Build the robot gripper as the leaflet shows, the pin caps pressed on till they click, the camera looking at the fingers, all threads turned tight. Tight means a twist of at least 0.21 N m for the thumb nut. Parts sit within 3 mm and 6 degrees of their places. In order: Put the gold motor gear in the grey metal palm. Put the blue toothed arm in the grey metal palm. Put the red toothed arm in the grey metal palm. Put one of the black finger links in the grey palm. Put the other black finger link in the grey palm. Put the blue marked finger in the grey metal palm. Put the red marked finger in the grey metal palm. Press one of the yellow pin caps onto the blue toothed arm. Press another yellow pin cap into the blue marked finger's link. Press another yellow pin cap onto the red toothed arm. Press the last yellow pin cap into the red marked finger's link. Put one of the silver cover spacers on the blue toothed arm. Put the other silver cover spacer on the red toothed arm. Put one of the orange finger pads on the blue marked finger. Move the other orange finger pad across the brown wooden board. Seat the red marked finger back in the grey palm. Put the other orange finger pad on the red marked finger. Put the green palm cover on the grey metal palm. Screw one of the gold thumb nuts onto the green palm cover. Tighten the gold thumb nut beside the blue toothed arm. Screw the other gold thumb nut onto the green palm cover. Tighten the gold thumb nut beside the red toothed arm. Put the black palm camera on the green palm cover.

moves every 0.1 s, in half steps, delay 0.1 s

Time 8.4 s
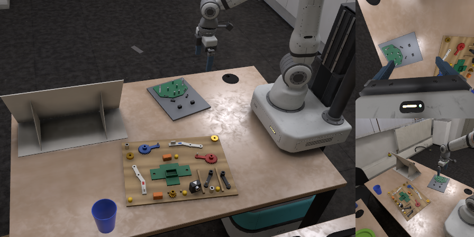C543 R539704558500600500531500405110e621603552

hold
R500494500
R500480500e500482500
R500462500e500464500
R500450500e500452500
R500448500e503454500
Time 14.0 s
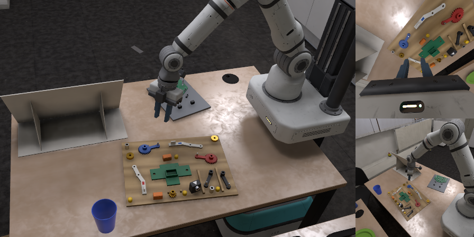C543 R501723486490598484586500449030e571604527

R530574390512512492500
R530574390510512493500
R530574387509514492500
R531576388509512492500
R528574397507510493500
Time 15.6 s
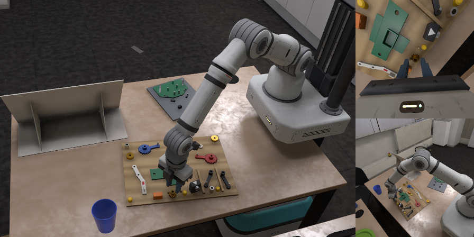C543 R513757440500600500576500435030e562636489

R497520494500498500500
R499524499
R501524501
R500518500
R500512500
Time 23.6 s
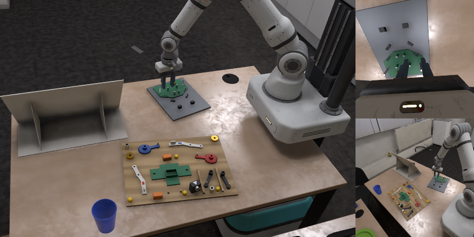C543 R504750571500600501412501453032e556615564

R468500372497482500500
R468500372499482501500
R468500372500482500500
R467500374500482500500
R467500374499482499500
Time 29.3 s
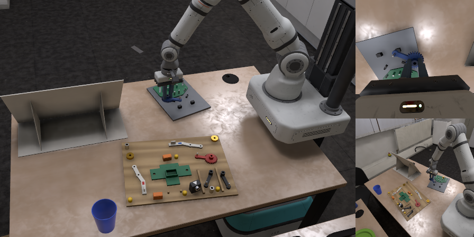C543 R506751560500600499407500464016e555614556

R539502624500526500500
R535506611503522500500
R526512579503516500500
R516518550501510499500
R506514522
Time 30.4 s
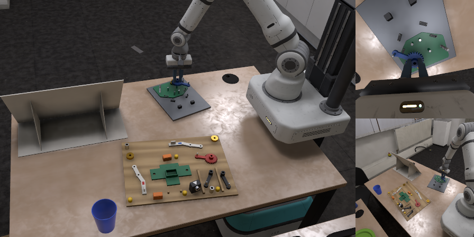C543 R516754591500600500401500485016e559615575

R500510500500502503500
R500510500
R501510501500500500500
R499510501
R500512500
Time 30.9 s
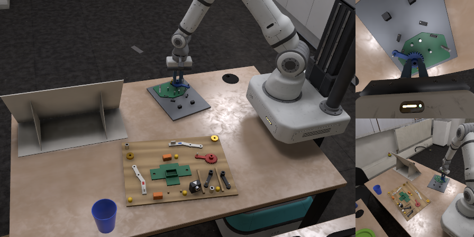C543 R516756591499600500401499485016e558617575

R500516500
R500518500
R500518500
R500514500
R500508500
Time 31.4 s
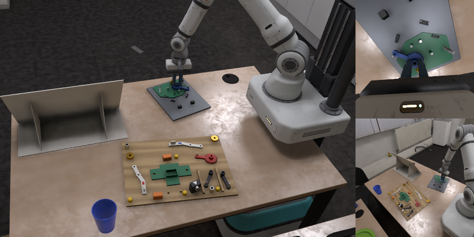C543 R516760591500600500401500485016e555619576

R500504500
hold
hold
R500502500500500500510
R500502500500500500509
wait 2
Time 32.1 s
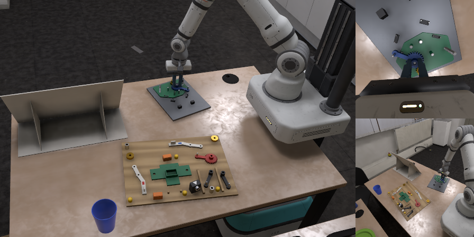C543 R516761591500600500401500485017e555620576

hold
hold
R500488500
R500468500
R505452490500498500507
R510444475500496500500
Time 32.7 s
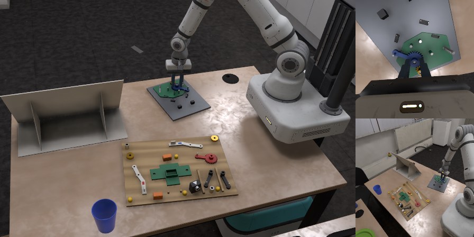C543 R516759591500600500401500485025e556618576

R517454444500490500500
R527472411500484500500
R537490383500478500500
R541498372499476499500
R541500369499472499500
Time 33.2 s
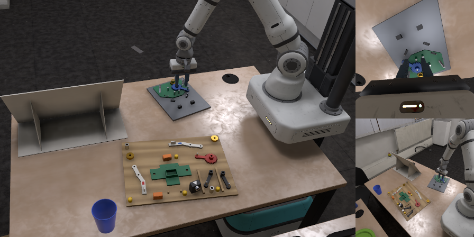C543 R521750575499600501403499475032e563609564

R541500369499472499500
R540500368500472500500
R540500368500472500500
R540500368499470501500
R541500369497470500500
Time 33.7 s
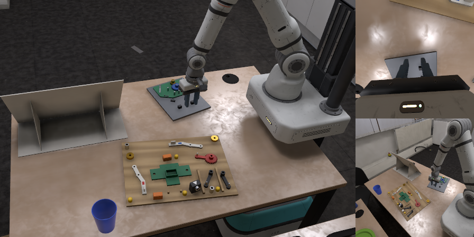C543 R531750542500600501412500453032e566605544

R541500369499472499500
R540500368499472499500
R538500366499472499500
R540500368497470500500
R539506373497472500500
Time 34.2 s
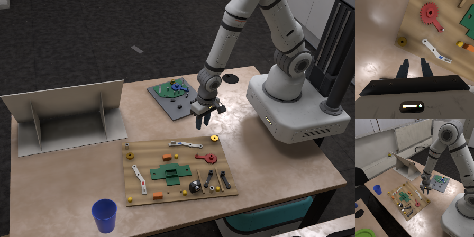C543 R541750509500600501427500432032e572605524

R536516382499476499500
R528526408499482499500
R516534443499486499500
R506530476
R502518493
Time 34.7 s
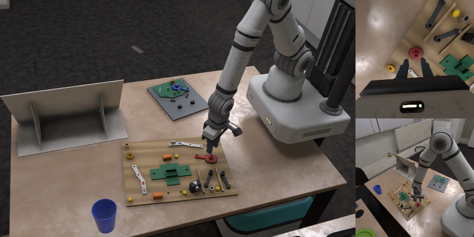C543 R549755484500600501441501419032e575610507

hold
hold
hold
R497512500499498501500
R497524500
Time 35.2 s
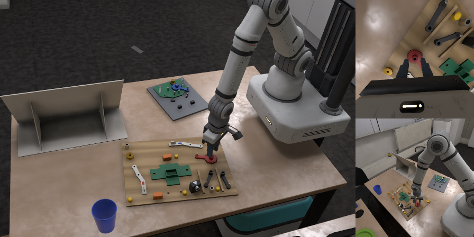C543 R550757483500600500442500419032e574612505

R499530501
R500528500
R500520500
R500514500
hold
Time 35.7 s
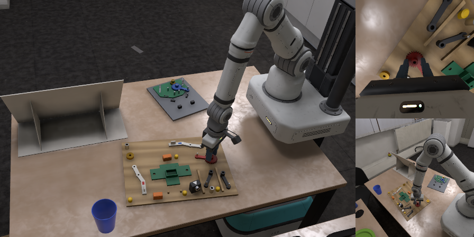C543 R549763483500600500442500418032e570616502

R500502500
hold
R500500500500500500468
hold
hold
hold
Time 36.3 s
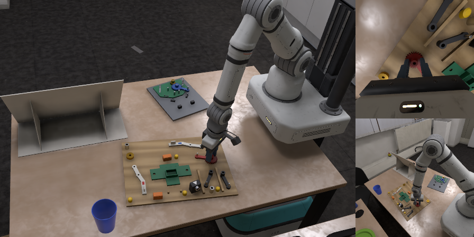C543 R549764483500600500442500418024e570617502

hold
hold
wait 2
R500480500
R498458504500498500500
R493432517500490500500
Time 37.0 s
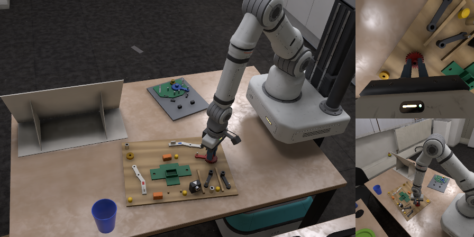C543 R549762483500600500442500418016e570616502

R487424536500480500500
R474438564500468500500
R461462591500458500500
R452484611501450499500
R448494622503448500500
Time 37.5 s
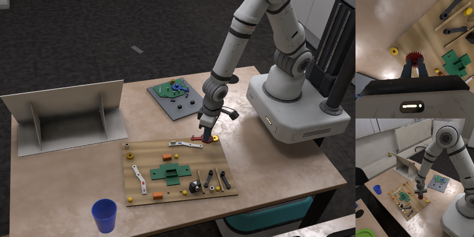C543 R543748498500600499464499407016e576605517

R447500626503446500500
R447500626501446501500
R447500626501448501500
R447500626501448501500
R445502625503446500500
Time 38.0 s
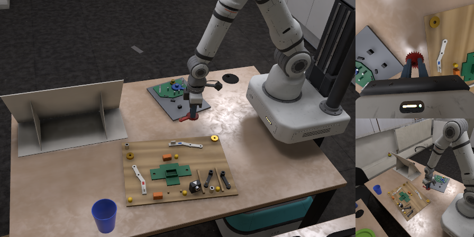C543 R530747529500600499510499400016e569604536

R445502625503446500500
R445502625503446500500
R447500626501446501500
R447502626501446501500
R445502625501448501500
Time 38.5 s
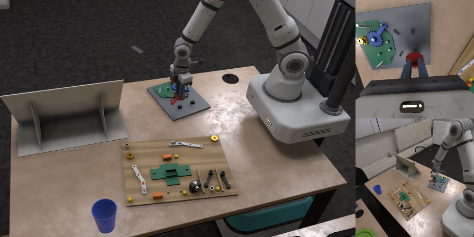C543 R516747560500600499554499416016e563608554

R449510616503454500500
R455520602503460500500
R469530571503470500500
R482534537501482501500
R494524514501492501500
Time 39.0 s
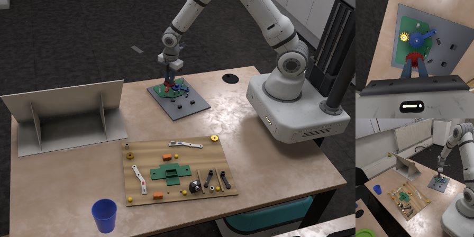C543 R506752584500600500579500439016e557616569

hold
hold
hold
hold
R500504497499498499500
R500508497
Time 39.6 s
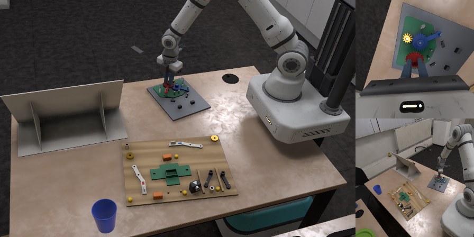C543 R505754585500600501580501440016e555618570

R500512497
R499512499
R500510500
R500510500
R500512500
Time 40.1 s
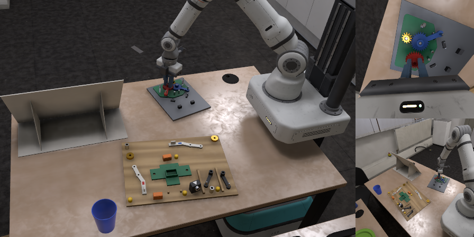C543 R505757585500600500581500441016e553620570

R500516500
R500518500
R500518500
R500514500
R500508500
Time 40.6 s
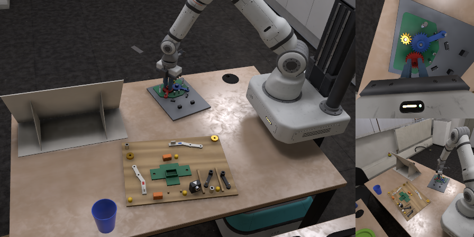C543 R505761585500600500581500441016e551622571

hold
hold
R500502500500500500510
R500502500500500500509
hold
R500500500
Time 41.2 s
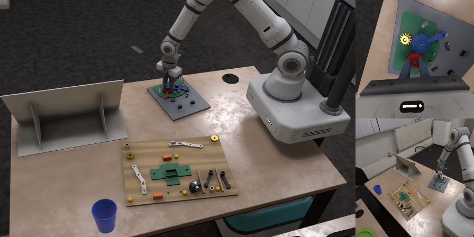C543 R505762585500600500581500441024e550623571

R501488499500500500505
R501470499
R508462482500502500500
R521466454500506500500
R535476420500512500500
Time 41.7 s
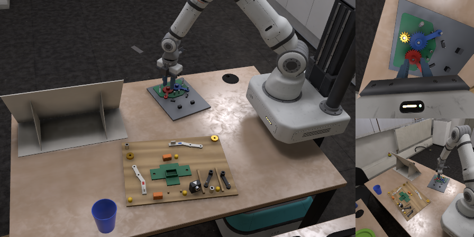C543 R506756582500600500580500440030e553620570

R547486396500518500500
R553496382500524500500
R553500377500530500500
R555500375500532500500
R555498375499532499500
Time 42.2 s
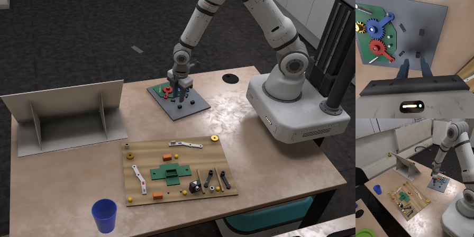C543 R518754555500600501567501426030e557612555

R555500375497532500500
R555500375497532500500
R555500375499532501500
R555500375500532500500
R555500375499532499500
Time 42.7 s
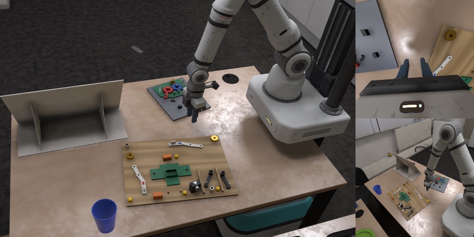C543 R532754524499600501544501410030e563609535

R555500375499532499500
R555500375497532500500
R555500373497532500500
R553500374499532499500
R553500374499532499500
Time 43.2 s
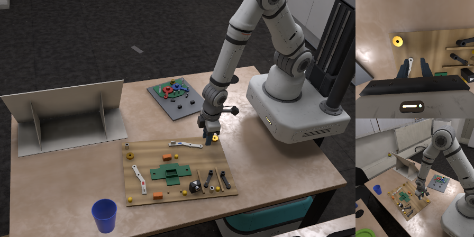C543 R546754493499600500518500402030e572609514

R552502378500530500500
R550504385500526500500
R539512406497520500500
R526520436497514500500
R513520467
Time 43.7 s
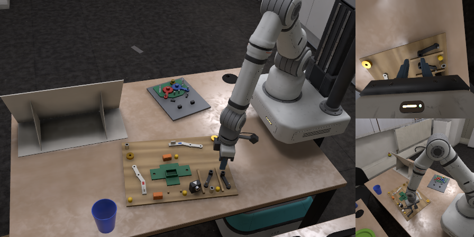C543 R558756466499600501496501400030e582612497

hold
hold
hold
hold
R500510500
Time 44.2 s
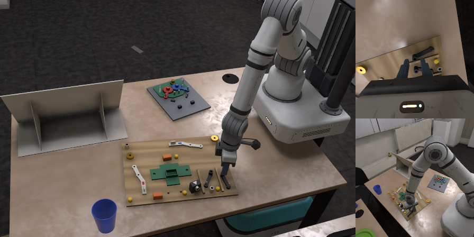C543 R559758463499600500494500400030e582614494

R500520500500502497500
R499526499
R499522499
R500516500
R500512500
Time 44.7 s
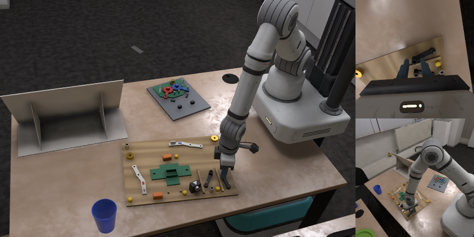C543 R559762463501600500493500400030e580617491

R500506500
hold
hold
R500500500500500500470
R500500500
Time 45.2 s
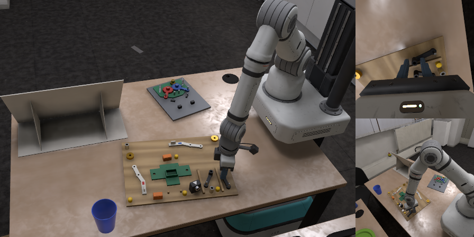C543 R559763463501600500493500400030e579619491

hold
hold
hold
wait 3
R500482500
R498462504500498500500
